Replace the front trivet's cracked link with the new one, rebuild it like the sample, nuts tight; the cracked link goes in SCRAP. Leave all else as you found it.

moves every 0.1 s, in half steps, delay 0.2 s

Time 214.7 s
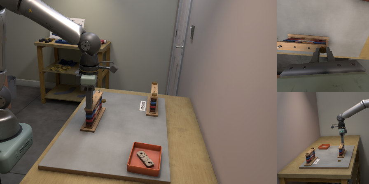C522 R460598447500600500509500400023e377508460

R500500500500492500500
R500500500500452500500
R500500500500412500500
R500500500500396500500
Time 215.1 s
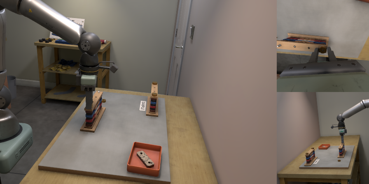C522 R460598447500600500525500403031e377508460

R500500500500392500500
R500500500500390500500
R500500500500392500500
R500500500500392500500
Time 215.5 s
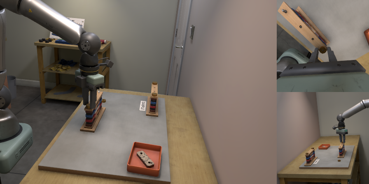C522 R460598447500600500588500452031e376508460

R500500500500392500500
R500500500500392500500
R500500500500392500500
R500500500500392500500
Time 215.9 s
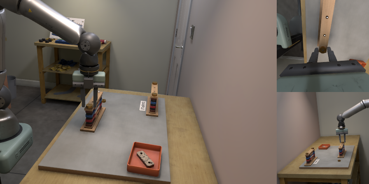C522 R460598447500600500594500533031e376508460

R500500500500392500500
R500500500500392500500
R500500500500390500500
R500500500498390499500
